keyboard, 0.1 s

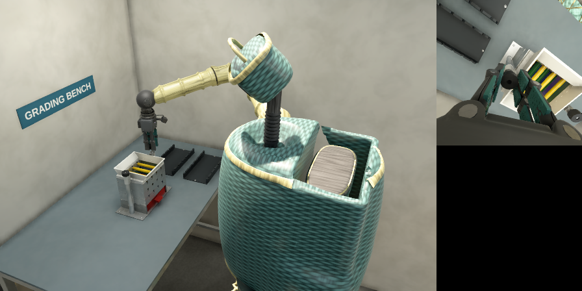R -326 836 1473, 0 100 0, -10 0 -99, 29. Base. Camera 1084, 0 50 87, 100 1 0

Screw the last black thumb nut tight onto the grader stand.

> f3 x5
